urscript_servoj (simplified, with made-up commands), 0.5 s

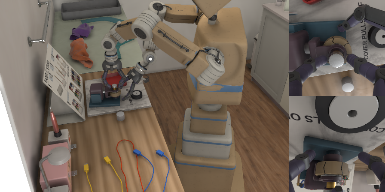R joints 105 -14 -112 91 -52 -29 71, 447 100 847, 57 35 -74, -53 85 0, 70, tips 0 -44 146, 0 43 146. L joints 129 -8 -145 74 -38 48 -170, 476 111 902, 0 0 -100, -98 -21 0, 31, tips 0 24 146, 0 -23 147. Torso joints 408. Base. Camera 76 1286 1711, 17 -80 -58, -98 -18 -4
right: servoj([1.8343, -0.2400, -1.9585, 1.5907, -0.9082, -0.5068, 1.2434])
right: rq_move(113)
right: set_thumb([0.000, -0.044, 0.146])
right: set_index([0.000, 0.043, 0.146])
left: servoj([2.2455, -0.1350, -2.5249, 1.2975, -0.6558, 0.8380, -2.9632])
left: rq_move(193)
left: set_thumb([0.000, 0.024, 0.146])
left: set_index([0.000, -0.023, 0.147])
set_torso([0.408])
set_base([0.000, 0.000, 0.0000])

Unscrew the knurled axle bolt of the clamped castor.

right: rq_move(112)
right: set_thumb([0.000, -0.043, 0.146])
right: set_index([0.000, 0.044, 0.147])
left: servoj([2.2432, -0.1352, -2.5253, 1.2941, -0.6558, 0.8395, -2.9617])
left: rq_move(242)
left: set_thumb([0.000, 0.012, 0.144])
left: set_index([0.000, -0.009, 0.143])
set_base([0.000, 0.000, 0.0001])
